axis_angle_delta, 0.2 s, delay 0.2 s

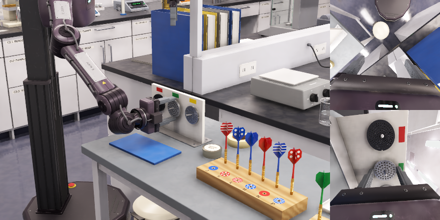R 507 -490 97, 71 70 -1, 1 1 100, 61. L 491 -73 331, 0 0 -100, 0 100 0, 110. Camera 609 -2006 640, -8 94 -34, 100 8 -1

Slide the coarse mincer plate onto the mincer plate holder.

right position: 0.4 0.4 0.0; rotation: 0.64 -0.77 0.04 0.2; gripper: 5.1
left position: 0.0 0.0 0.0; rotation: -0.73 -0.68 0.07 0.1
